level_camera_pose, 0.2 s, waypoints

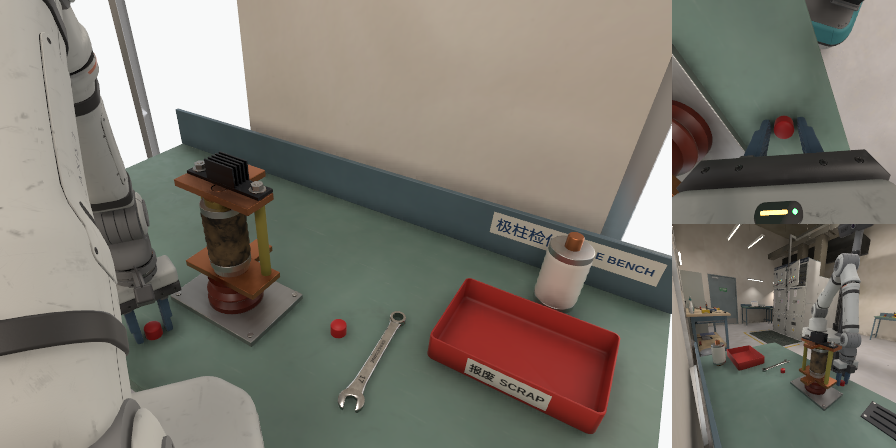R -305 579 539, 0 100 0, -81 0 -59, 38. Base. Camera 594, 0 56 83, 100 0 0
R424645385500600500419500441038 B500500500

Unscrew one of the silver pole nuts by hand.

R424638385500600500419500441038
